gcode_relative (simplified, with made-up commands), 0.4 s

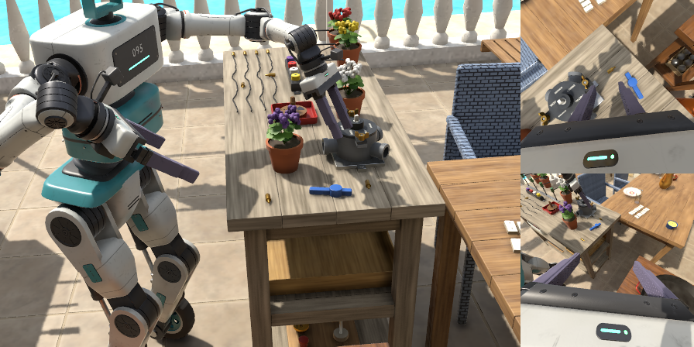R 457 -401 343, 39 64 -66, 81 -58 -9, 128. L 630 175 146, 44 -7 -90, -16 -99 0, 54. Base. Camera 1027 -1328 932, -34 79 -51, 93 36 -5

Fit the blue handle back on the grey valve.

T2 G91 G1 X9.0 Y-72.4 Z-49.8 A-0.1 B-0.5 C2.4 S56.6
